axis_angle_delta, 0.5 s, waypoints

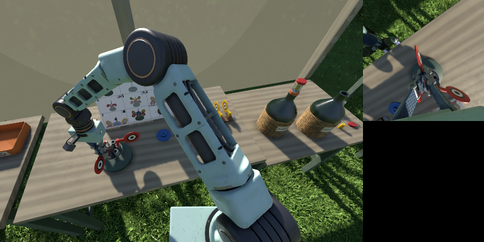R 333 470 144, -6 1 -100, 8 100 1, 5. Base. Camera -4 135 771, 63 0 -77, -1 -100 0

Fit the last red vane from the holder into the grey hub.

position: 0.0 0.0 -1.2; gripper: 0.0
